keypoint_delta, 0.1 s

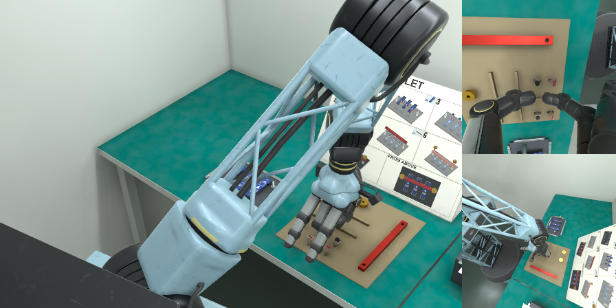R 178 973 971, -7 100 -5, -72 -9 -69, 10, tips 0 -18 158, 30 122 159, 0 16 160, -30 125 157. Camera 1022, -4 61 79, 100 6 0

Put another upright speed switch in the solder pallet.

R503513497503501501499500492t500500500i500504497m500500500r500500500
